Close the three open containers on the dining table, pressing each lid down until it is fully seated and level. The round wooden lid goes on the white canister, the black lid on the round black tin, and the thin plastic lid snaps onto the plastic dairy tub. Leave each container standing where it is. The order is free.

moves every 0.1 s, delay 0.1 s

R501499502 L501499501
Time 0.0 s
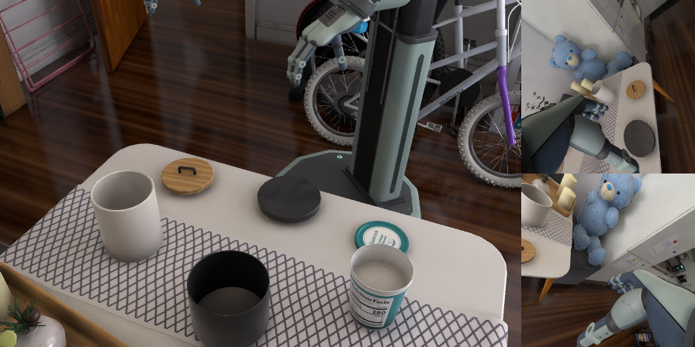C540 R457606515501600501407501465081t513490603i518589604m503590605r489590602e493544587 L526609450500600500594500534080t513510603i518411604m503410605r489410602e556519507

Lt500501500i500498500
Lt500507497i500492496m500495498r500498499
Lt500514493i500486492m500490494r500492496
Lt499517489i500481487m500483488r500488493
L500499502t499515488i500485489m500487490r500482488
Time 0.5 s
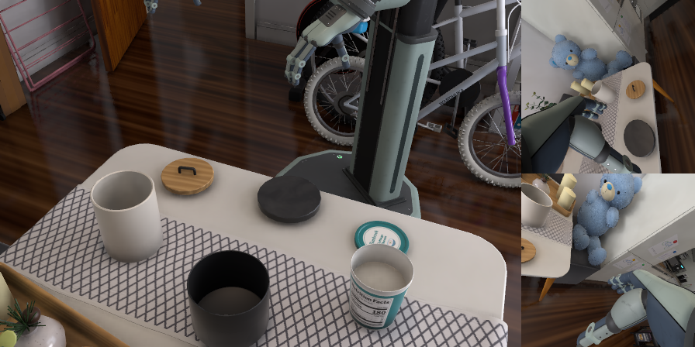C540 R457606515501600501407501464081t513490603i518589604m503590605r489590602e493544587 L526609450500600500594500535080t513522598i518399599m503401600r489403599e556519507

Li500490491m500491493r500487490
Lt501504495i500496495m500494495
Lr500497496
Lt501500500i500501501m500499500r500501500
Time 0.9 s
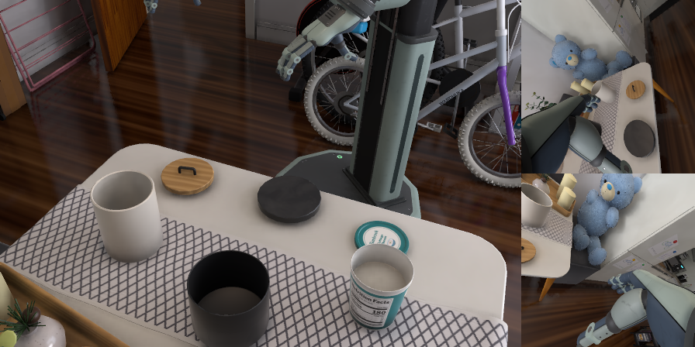C540 R457606515501600501407501464081t513490603i518589604m503590605r489590602e493544587 L526609450500600500594500535080t513531589i518391590m503391591r489390589e556519507

L504505496t500497504i500504504m500504504r500505504e494505491
L510514489500499500500t500496505r500504504e489510479
L515523481500498501500t500496504i500505504m500505504r500504503e494514467
R500500500 L519530473500497501500t500497502i500503502e503517457
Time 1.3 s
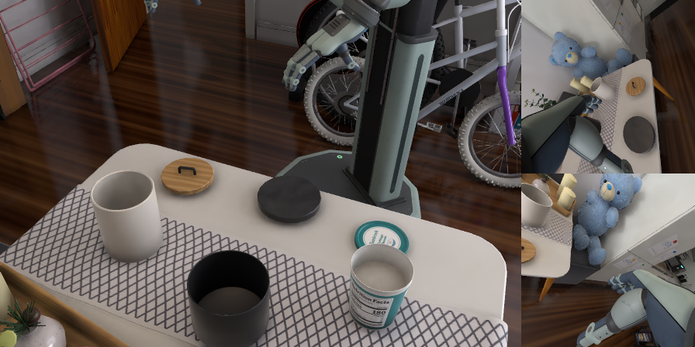C540 R456606515501600501407501464081t513490603i518589604m503590605r489590602e493544587 L530617444499600500593501537080t513527594i518395594m503395596r489395592e553522499

L521534470500497501500t500499500i500503502m500501501r500501501
L522535471500497501500t500492504i500507503m500503501
L522534472500497500500t500499500i501500500m500500499
L521534471500497500500i500498499m500499500
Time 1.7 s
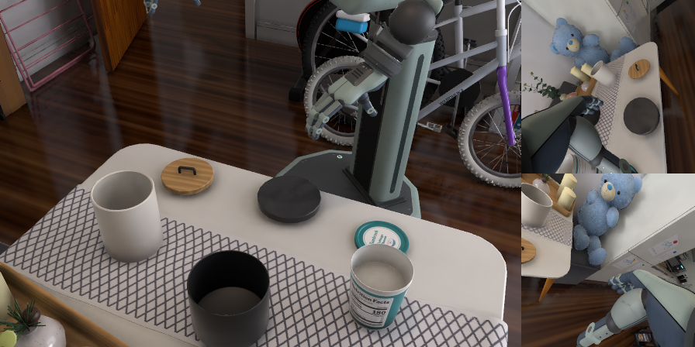C540 R457606515501600501407501464081t513490603i518589604m503590605r489590602e493544587 L539631431498600501591501540080t513523596i518400597m503397596r489395593e558532479

L521534471500497501500t500503499m500499500
L522534471500496501500
L522535471500496501500e523533469
L520536472500497501500e526535472
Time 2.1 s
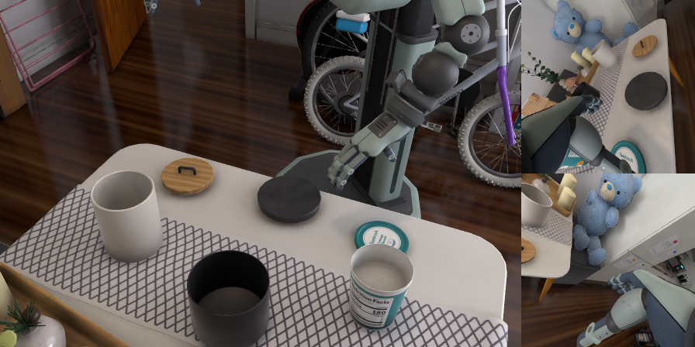C540 R456606515501600501407501464081t513490603i518589604m503590605r489590602e493544587 L548647418497600502589502545080t513525595i518396595m503396596r489395593e567546463

L518534475500497500500
L515531480500497500500
L511526486
L506521493499499500500
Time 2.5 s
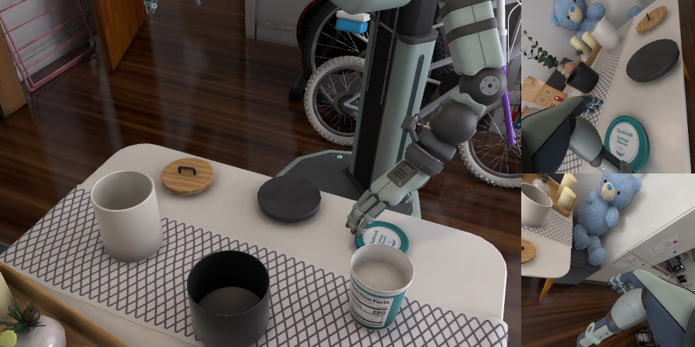C540 R456606515501600501407501464081t513490603i518589604m503590605r489590602e492544587 L554663407497600502587502548080t513525595i518396595m503396596r489395593e575560455

L503513498499499500500
L501504501
hold
hold
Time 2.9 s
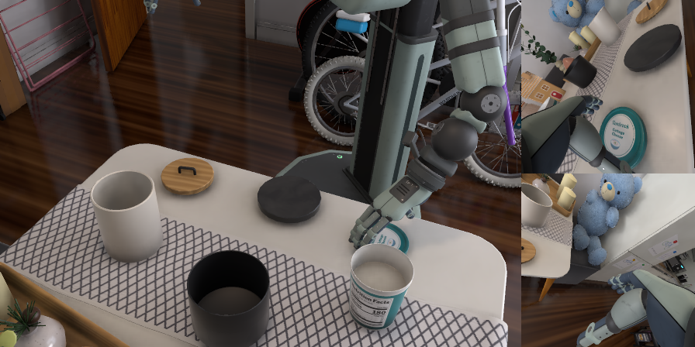C540 R456606515501600501407501464081t513490603i518589604m503590605r489590602e492544588 L555665407497600502587502549080t513525595i518396595m503396596r489395593e576563454

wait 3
L500498502
hold
L501498502
hold
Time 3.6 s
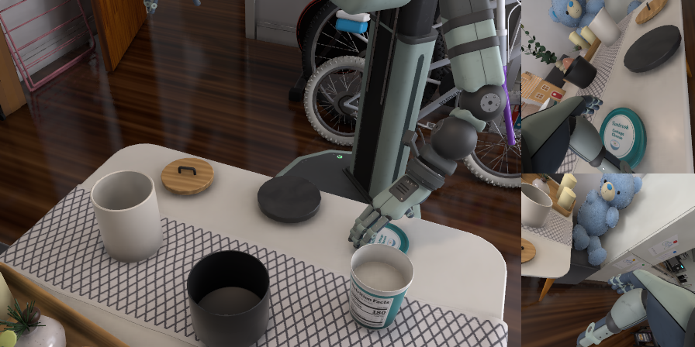C540 R456606515501600501407501464081t513490603i518589604m503590605r489590602e493544587 L555665407497600502587502549080t513525595i518396595m503396596r489395593e576563454

hold
L500499501
L500500500
L500501499
L499502499501500501500
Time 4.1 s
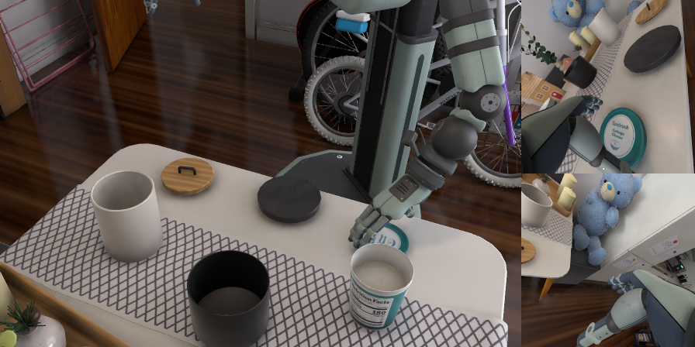C540 R456606515501600501407501464081t513490603i518589604m503590605r489590602e493544587 L554665407497600502587502549080t513525595i518396595m503396596r489395593e576563454

L499502499
L500503500500500500500
L501504501
L501504501
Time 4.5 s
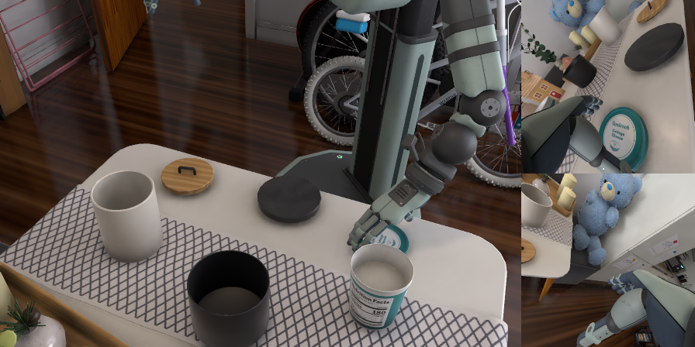C540 R456606515501600501407501464081t513490603i518589604m503590605r489590602e493544587 L554667406496600502587502549080t513525595i518396595m503396596r489395593e577565453

L500504501
L500504502
L501504502
L501503501
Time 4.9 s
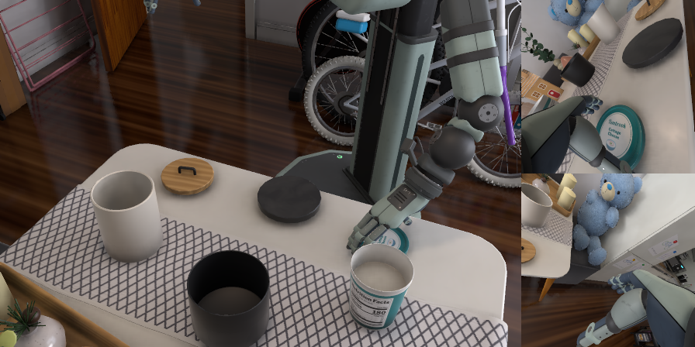C540 R456606515501600501407501464081t513490603i518589604m503590605r489590602e493544587 L554670406496600502587502549080t513525595i518396595m503396596r489395593e578567453

L500502501
L500502501
L501503501
L501503501
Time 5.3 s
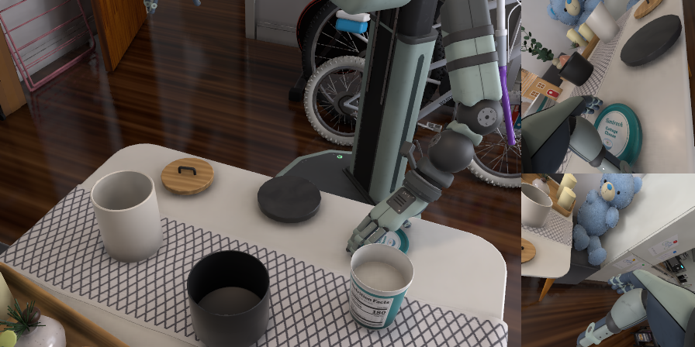C540 R456606515501600501407501464081t513490603i518589604m503590605r489590602e493544587 L554671406496600502587502549080t513525595i518396595m503396596r489395593e578569452

L501503502
L500503502
L500498501
L501498501t500499500
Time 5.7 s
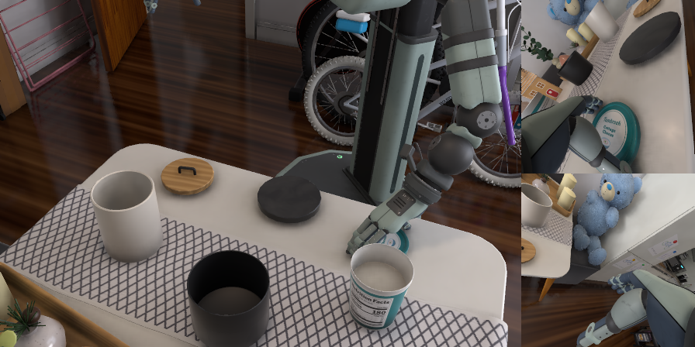C540 R457606515501600501407501464081t513490603i518589604m503590605r489590602e493544587 L554672406496600502587502549080t513526595i518396595m503396596r489395593e578569452

hold
hold
hold
hold
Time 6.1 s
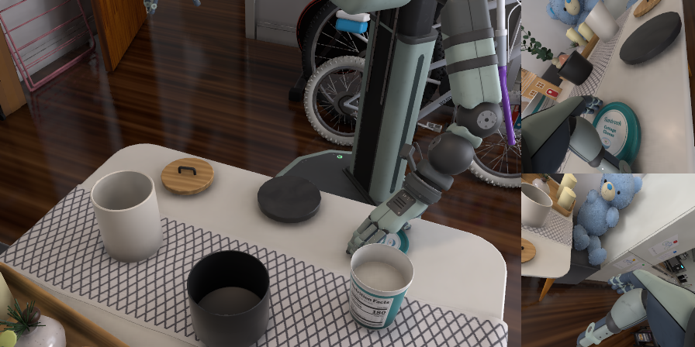C540 R456606515501600501407501464081t513490603i518589604m503590605r489590602e492544587 L554672406496600502587502549080t513525594i518396595m503396596r489395593e578569452

L500498501t500497502i500504503m500503503r500504503
L500497501t500496503i500506504m500505504r500505504
L501496502i500506504m500505504r500505504
L501497502t500497502i500506504m500507504r500506504
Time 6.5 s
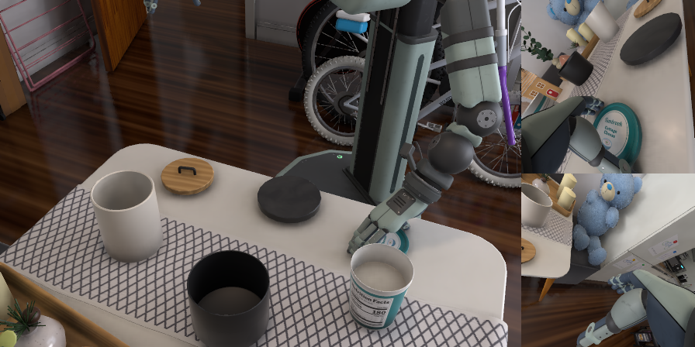C540 R456606515501600501407501464081t513490603i518589604m503590605r489590602e492544587 L554671406496600502587502549080t513522597i518401599m503399599r490400597e578568452

Li500505503m500507503r500507504
Lt500498501i500506503m500507503r500507503
L501499501t500497501i500506503m500507503r500506503
Lt500497502i500505503r500505502
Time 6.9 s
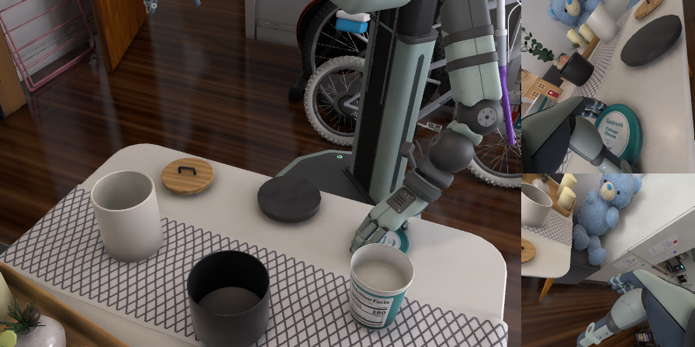C540 R456606515501600501407501464081t513490603i518589604m503590605r489590602e493544587 L554670406496600502587503549080t513518599i517408603m503403602r490408601e578568452

Lt500497502i500504502m500507503r500504502
Li500501501m500507503r500504501
Lt500501499i500500499r500505500
Lm500508502
L502500502r500504500
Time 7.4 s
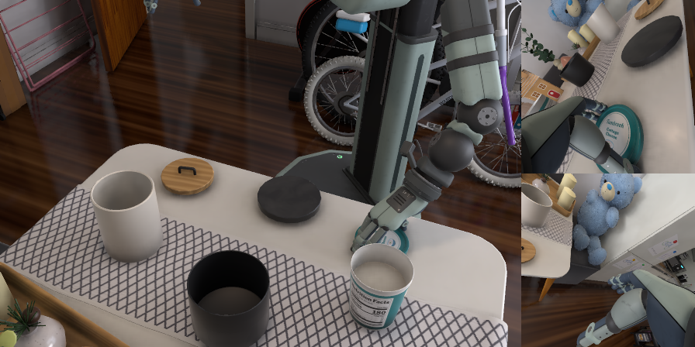C540 R456606515501600501407501464081t513490603i518589604m503590605r489590602e493544587 L554670406496600502587503549080t513518599i518409604m503405604r490414602e578568452

Lm500508502r500505500
Lr500505500
Lr500499500
Lm500506501r500499500
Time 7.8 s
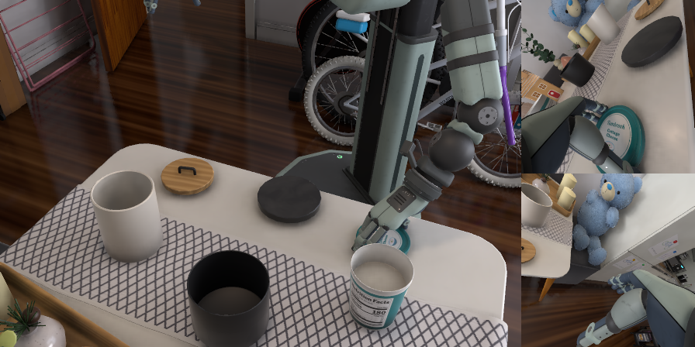C540 R456606515501600501407501464081t513490603i518589604m503590605r489590602e493544587 L554670406496600502587503549080t513519598i517411604m503407604r489417602e578568452

hold
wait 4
L502500501t500497501i500502501m500501500
Lt500493503i500505502m500502501
hold
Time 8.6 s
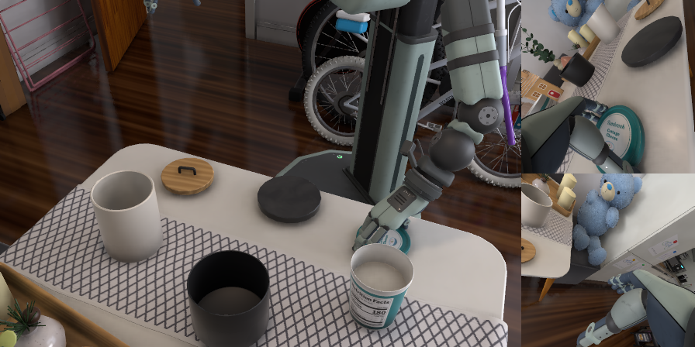C540 R456606515501600501407501464081t513490603i518589604m503590605r489590602e493544587 L554670406496600502587503549080t513518599i518411604m504408604r489415602e578568452

Lm500503501r500501501
Lr500502501
Lt499496501i500506502r501503501
hold
L501499502
hold
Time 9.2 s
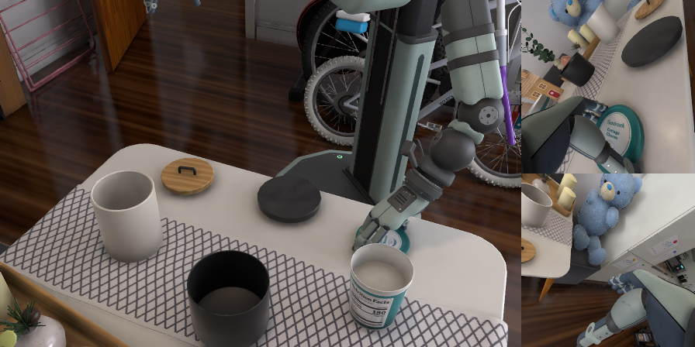C540 R456606515501600501407501464081t513490603i518589604m503590605r489590602e493544587 L554670406496600502587503549080t513516600i518411604m504408604r489415602e578567452

L500497501
L500493501
L500488501
L500480500t499497501i499506502r500502500
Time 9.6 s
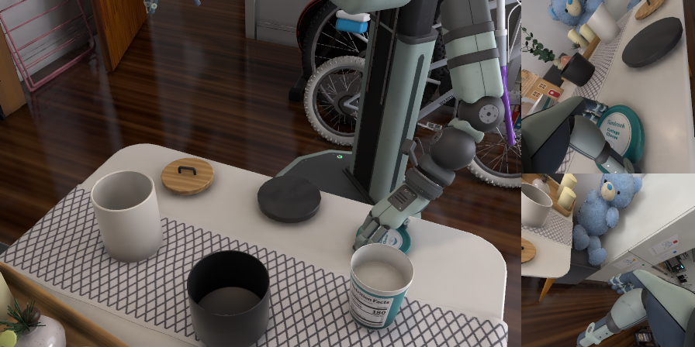C540 R456606515501600501407501464081t513490603i518589604m503590605r489590602e493544587 L554668406496600502587502549080t513516600i518411604m504410605r490415602e577565453

L499472499500499500500
L498462494500497500500
L497454490500497500500
L496451487500496500500
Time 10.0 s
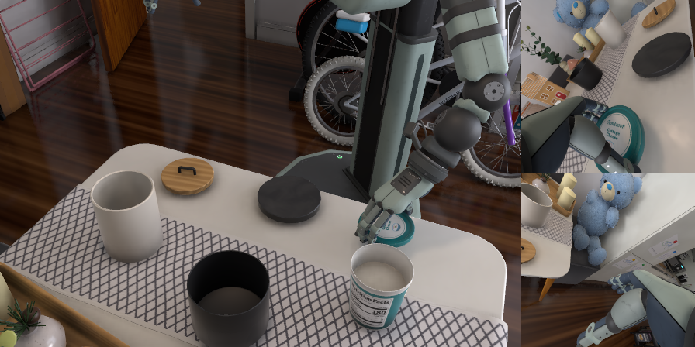C540 R456606515501600501407501465081t513490603i518589604m503590605r489590602e492544587 L553651403496600502586502552080t513517600i518411604m504411605r489415602e574555457

L495453483500496500500
L493458476500496500500
L491466468500495500500
L489481461500495500500t499497501r501503501
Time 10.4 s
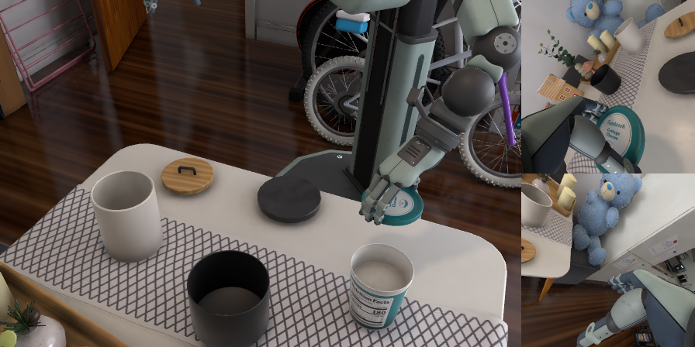C540 R456606515501600501407501464081t513490603i518589604m503590605r489590602e493544587 L550633392496600502582502558080t513517600i518411604m504411605r489415602e574550460

L487495457500496500500
L488505459500496500500
L489508465499497500500
L493508475499497500500r500501500
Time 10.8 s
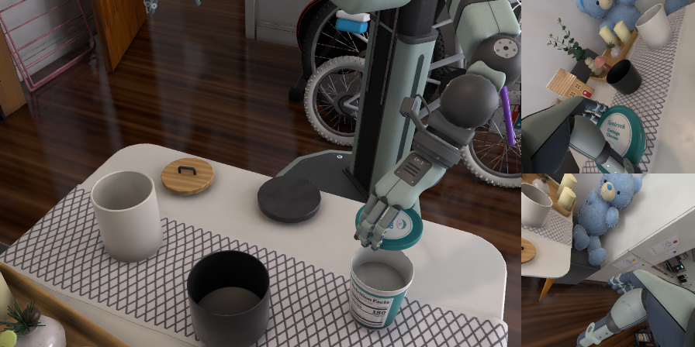C540 R456606515501600501407501464081t513490603i518589604m503590605r489590602e493544587 L544634376497600503579500562080t513517600i518412605m504411605r490415603e577568452

L497505483
L499501492
hold
hold
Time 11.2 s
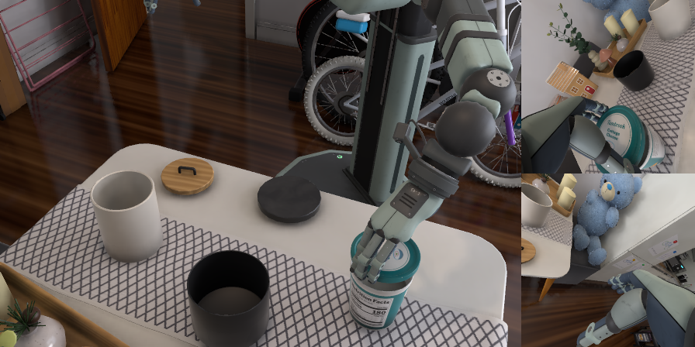C540 R456606515501600501407501464081t513490603i518589604m503590605r489590602e492544588 L543636369497600503577501563080t513517600i518412605m504411605r489415602e578578450

L500499504499499500500
hold
L500498503
L500498503499501501500
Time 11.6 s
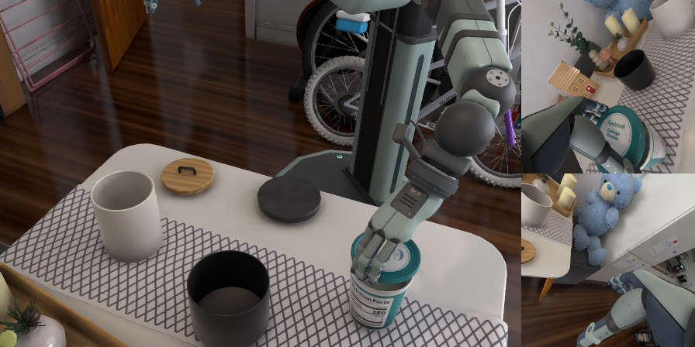C540 R456606515501600501407501464081t513490603i518589604m503590605r489590602e492544588 L543637369497600502577501564080t513517600i518412605m504411605r489415602e577577451

L501501503499500503500
L502503504499500505500
L502503505499500506500
L502504505499500505500
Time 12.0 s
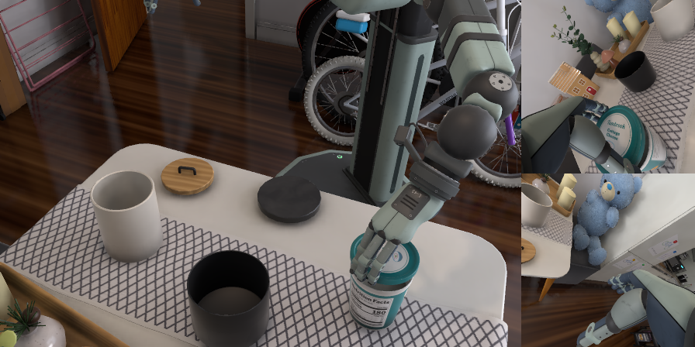C540 R456606515501600501407501464081t513490603i518589604m503590605r489590602e492544588 L543638369492600501577506564080t513517600i518412605m504411605r489415602e580577451

L502504504499500504500
L502504503
L501504503
L500504503
